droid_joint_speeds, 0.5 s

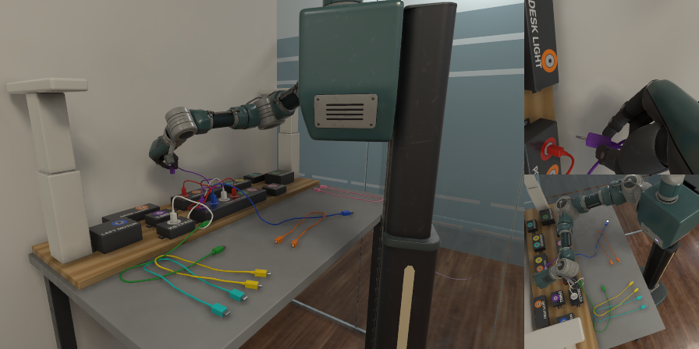R joints 64 39 -79 103 13 -95 36, 599 -204 189, 10 -71 -70, 99 15 -1, 2, tips 16 35 124, 16 58 126, 7 45 63, -10 43 56, -22 41 51. Torso joints 754. Base. Camera -5 673 402, 30 -92 -23, -95 -31 -1

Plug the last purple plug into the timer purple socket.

[-0.09, -0.66, -0.19, -0.72, -0.29, -0.27, 0.13, 1.00, 0.000, -0.006, 0.003, -0.001, 0.006, 0.002, 0.000, 0.000, 0.000, 0.000, 0.000, 0.000, 0.000, 0.000, 0.000, 0.000, 0.000, 0.000, 0.000]
